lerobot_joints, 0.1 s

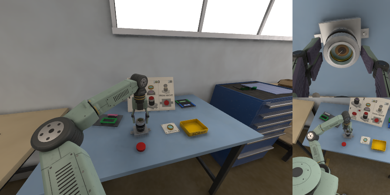R joints -44 106 75 92 73 104 -51, 734 -37 94, 0 0 -100, 1 100 0, 65. Torso joints 572. Base. Camera 247 -12 475, 90 -11 -42, -13 -99 0
{"j1.pos": -44.5, "j2.pos": 106.4, "j3.pos": 74.5, "j4.pos": 92.0, "j5.pos": 72.5, "j6.pos": 104.0, "j7.pos": -51.4, "grip.pos": 54, "t1.pos": 572.2, "forward.pos": 0.0, "left.pos": 0.0, "turn_left.pos": 0.0}

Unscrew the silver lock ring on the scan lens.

{"j1.pos": -44.7, "j2.pos": 107.0, "j3.pos": 75.1, "j4.pos": 92.1, "j5.pos": 71.9, "j6.pos": 103.4, "j7.pos": -24.3, "grip.pos": 54, "t1.pos": 571.8, "forward.pos": -0.1, "left.pos": 0.0, "turn_left.pos": 0.0}
